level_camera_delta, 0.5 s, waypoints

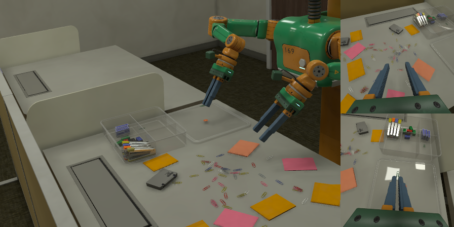R 73 576 1387, -51 82 -28, -46 2 89, 6. L 202 555 1081, -68 73 -5, -14 -7 99, 45. Camera 668, -4 40 92, 100 10 0

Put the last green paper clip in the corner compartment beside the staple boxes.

R358490547494507510499 L500500500500500500500
